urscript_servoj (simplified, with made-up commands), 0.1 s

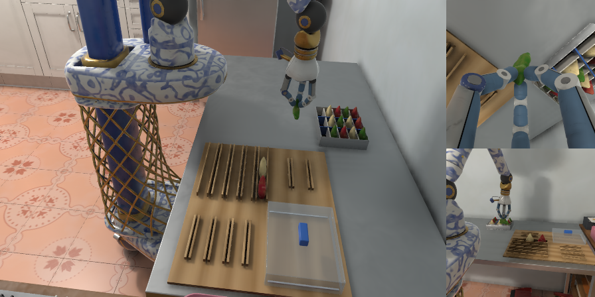R joints 24 31 4 113 8 37 -43, 462 -119 138, 2 12 -99, 96 27 6, 10, tips 0 -13 146, 12 6 146, -11 6 146. Torso joints 579. Base. Camera 354 -1044 629, -10 80 -60, 99 13 2
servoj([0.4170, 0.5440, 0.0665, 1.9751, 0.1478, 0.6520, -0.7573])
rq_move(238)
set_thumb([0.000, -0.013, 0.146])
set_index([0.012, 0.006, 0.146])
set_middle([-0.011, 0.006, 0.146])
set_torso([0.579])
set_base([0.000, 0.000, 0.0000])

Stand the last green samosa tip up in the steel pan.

servoj([0.3107, 0.5717, 0.0767, 1.9211, 0.1502, 0.6493, -0.6502])
rq_move(255)
set_thumb([0.000, -0.008, 0.144])
set_index([0.009, 0.002, 0.144])
set_middle([-0.008, 0.004, 0.144])
